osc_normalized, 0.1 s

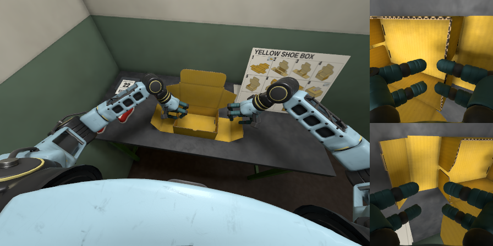R 452 -163 105, 6 35 -93, -2 94 35, 29, tips 19 -23 109, 19 23 109, -19 23 109, -19 -22 109. L 454 87 64, 0 -46 -89, 1 89 -46, 12, tips 19 14 109, 19 -14 109, -19 -14 109, -19 12 108. Base. Camera 117 10 588, 50 8 -86, 16 -99 0

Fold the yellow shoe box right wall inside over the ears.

[0.000, -0.055, -0.083, -0.002, 0.008, 0.003, 0.47, 0.000, 0.000, 0.000, 0.000, 0.000, 0.000, 0.000, 0.000, 0.000, 0.000, 0.000, 0.000, 0.000, 0.000, 0.000, 0.000, 0.000, 0.000, 0.68, 0.000, 0.000, 0.000, 0.000, 0.000, 0.000, 0.000, 0.000, 0.000, 0.000, 0.007, 0.004, 0.000, 0.000, 0.000]
